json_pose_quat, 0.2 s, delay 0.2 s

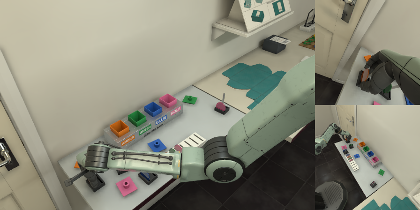R 638 346 51, 3 0 -100, 97 -24 3, 41, tips 20 26 148, 31 90 150, 8 82 149, -13 51 67. Base. Camera 34 570 843, 57 -54 -62, -71 -70 -4
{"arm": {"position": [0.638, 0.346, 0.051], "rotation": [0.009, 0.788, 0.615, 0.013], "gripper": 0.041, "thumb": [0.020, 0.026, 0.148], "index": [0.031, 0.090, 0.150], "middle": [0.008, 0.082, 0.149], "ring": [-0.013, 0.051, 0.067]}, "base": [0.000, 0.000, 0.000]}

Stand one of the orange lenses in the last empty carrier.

{"arm": {"position": [0.638, 0.343, 0.041], "rotation": [-0.030, 0.787, 0.614, 0.048], "gripper": 0.026, "thumb": [0.022, 0.035, 0.147], "index": [0.030, 0.082, 0.149], "ring": [-0.013, 0.050, 0.068]}}
